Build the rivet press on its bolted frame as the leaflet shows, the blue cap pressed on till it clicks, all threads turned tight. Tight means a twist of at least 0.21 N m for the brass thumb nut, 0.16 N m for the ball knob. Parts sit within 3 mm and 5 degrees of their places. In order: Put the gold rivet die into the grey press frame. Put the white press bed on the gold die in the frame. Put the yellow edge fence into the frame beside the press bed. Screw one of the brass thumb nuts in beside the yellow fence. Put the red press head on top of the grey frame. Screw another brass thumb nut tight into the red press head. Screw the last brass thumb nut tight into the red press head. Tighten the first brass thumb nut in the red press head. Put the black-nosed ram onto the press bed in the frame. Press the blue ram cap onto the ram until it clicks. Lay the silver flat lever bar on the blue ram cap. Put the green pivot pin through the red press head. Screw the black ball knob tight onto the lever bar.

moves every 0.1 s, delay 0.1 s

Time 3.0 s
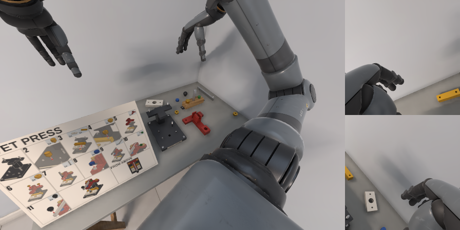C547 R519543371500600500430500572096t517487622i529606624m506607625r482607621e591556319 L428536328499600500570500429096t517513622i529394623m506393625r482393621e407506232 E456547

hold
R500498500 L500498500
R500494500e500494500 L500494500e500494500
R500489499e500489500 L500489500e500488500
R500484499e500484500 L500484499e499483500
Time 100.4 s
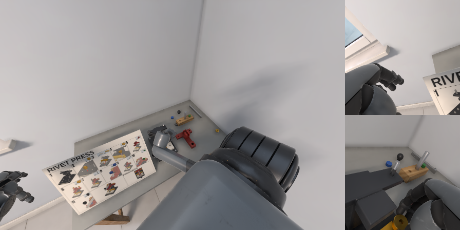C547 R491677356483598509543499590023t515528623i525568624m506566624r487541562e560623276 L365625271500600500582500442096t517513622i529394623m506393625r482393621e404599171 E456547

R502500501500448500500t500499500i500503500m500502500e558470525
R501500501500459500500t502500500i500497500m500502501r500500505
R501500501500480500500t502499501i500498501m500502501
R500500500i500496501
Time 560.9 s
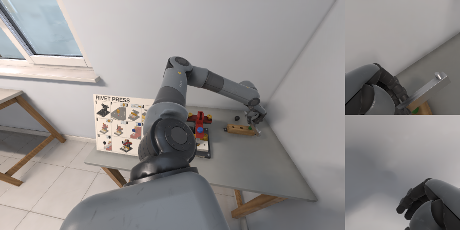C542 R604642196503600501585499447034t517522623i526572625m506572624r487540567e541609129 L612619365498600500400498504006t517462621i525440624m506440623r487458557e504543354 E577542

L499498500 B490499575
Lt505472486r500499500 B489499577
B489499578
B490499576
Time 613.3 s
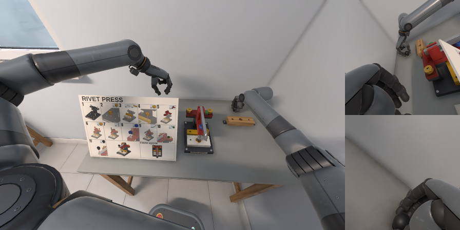C547 R605636390500600500504500600021t517529623i525567625m506566624r487541564e597582277 L487585366504600499405504469019t517471623i525435624m506435625r487460566e398537299 E514546

Rt503524492m500488496r500500497
Rt503522493i499486496m500489497
Rt503519494i499489497m500491497r500500497
R500497500t502515496i499491498m500493498
R500493500t502513497i499492498m500494498r500501497
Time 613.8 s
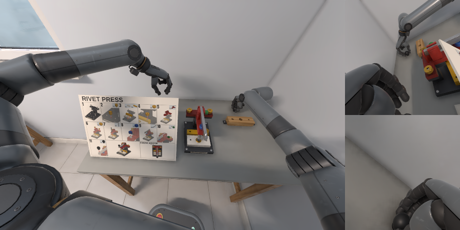C547 R605636390500600500504500600022t517529623i525567625m506566624r487541561e597582277 L487585366504600499405504469019t517471623i525435624m506435625r487460566e398537299 E514546

R500487500t501511497m500495498
R500481499t501511497i499493498m500496498r500501498
R500477499t501510497r500501498
R500476500t501512497
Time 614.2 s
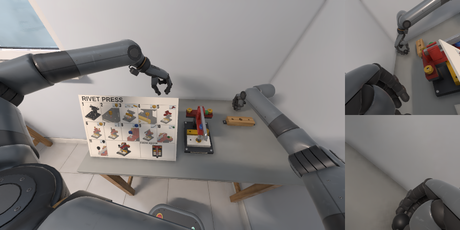C547 R605631389501600500504500600023t517528623i525567625m506566624r487542558e598580276 L487585366504600499405504469019t517471623i525435624m506435625r487460566e398537299 E514546

R500481500t502516496i499491498m500494498
Rt502519494i499490497m500493498
R500498500t502520494i499489497m500492498
L500500500
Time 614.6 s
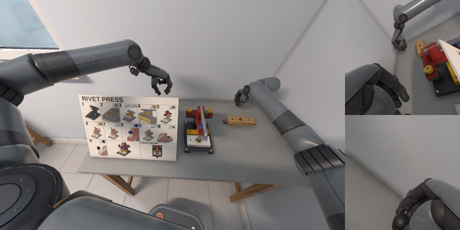C547 R605623390501600500504500600022t517528623i525567625m506566624r486542556e599578276 L487585366505600499405504469019t517471623i525435624m506435625r487460566e398537299 E514546

R500500500t502518494
R498500497
R494498493t502517495i499490497m500493497
R489497488t502516496e511504489
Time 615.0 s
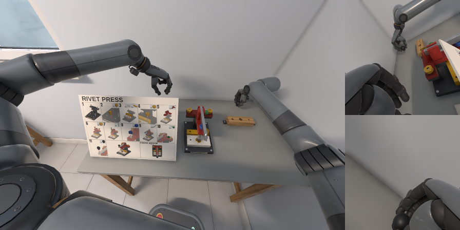C547 R605623389501600500504500600022t516528623i525567625m506566624r486542556e600578276 L487585366504600499405504469019t517471623i525435624m506435625r487460566e398537299 E514546

R484497483e514505485
R479496479
R475494474i499491498m500494498
R472493471
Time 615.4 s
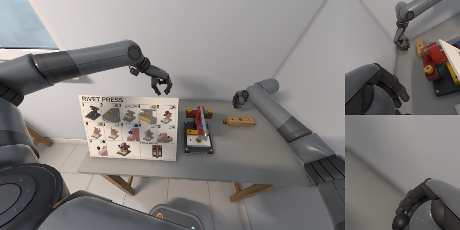C547 R598622382501600500504500600022t516528623i525566624m506566624r486542556e605581269 L487585366504600499405504469019t517471623i525435624m506435625r487460566e398537299 E514546

R469493468
R470493469
R474494472
R477495477t502514496i499491498m500495499
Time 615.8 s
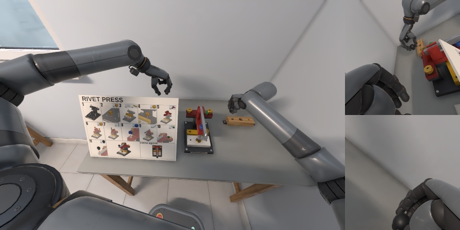C547 R586618369500600501505499600022t516528623i525567625m506566624r486542556e610586259 L487585366505600499405504469019t517471623i525435624m506435625r487460566e398537300 E514546

R482496481i499492498
R488497487499499501500
R495499494t502513497m500495498
Rt502512497
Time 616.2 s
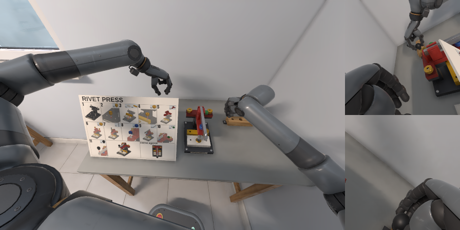C547 R578617361500600501504499600022t517528623i525567625m506566625r486542556e612588255 L487585366505600499405504469019t517471623i525435624m506435625r487460566e398537300 E514546

R500500501i499493498
Rt502512497m500496499
B500500496
Ri499492498 B500500484
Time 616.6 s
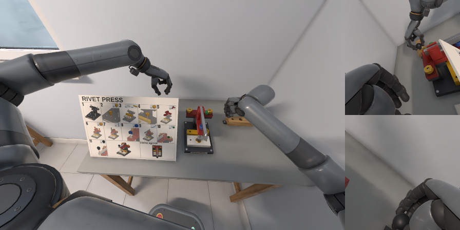C547 R577617361499600500504500600022t517528623i525567625m506566624r486542556e612588255 L487585366504600499405504469019t517471623i525435624m506435625r487460566e398537299 E514546

B500500468
R502500499 L502500500 B500500451
R503500499500501500500 L504500500 B500500440
R503500499 B500500433
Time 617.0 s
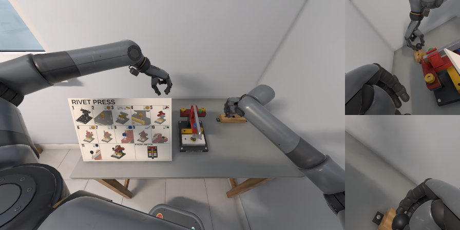C547 R578616360500600500504500600023t517528623i525567625m506566624r486542556e612588255 L487585366505600499405504469019t517471623i525435624m506435625r487460566e399537299 E514546

B500500430
B500500431
B500500437
B500500446
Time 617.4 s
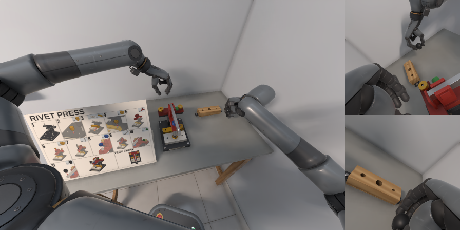C547 R578617360500600500505500600023t517528623i525567625m506566624r486542556e612588255 L488585366504600499405504469019t517471623i525435624m506435625r487460566e398537300 E514546

B500500459
R498499500 L498500499 B500500475
B500500491
R497499501 L497500500
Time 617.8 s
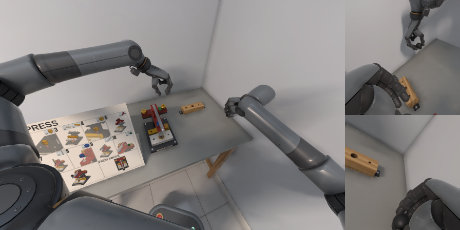C547 R578617360499600500505500600023t517528623i525567625m506566624r486542556e611588255 L488585366504600499405504469019t517471623i525435624m506435625r487460566e398537300 E514546

hold
hold
hold
hold
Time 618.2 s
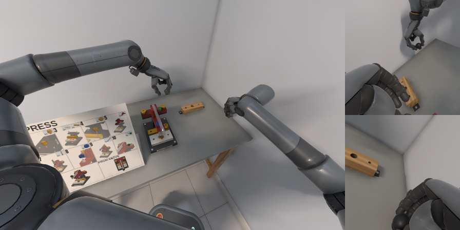C547 R577616361500600500505500600023t517528623i525567625m506566624r486542556e612588255 L487585366505600499405504469019t517471623i525435624m506435625r487460566e398537299 E514546

hold
R499499499 L498500500
R494498497500497500500 L493499499500499500500
R489496494500494500500 L486498498500498500500
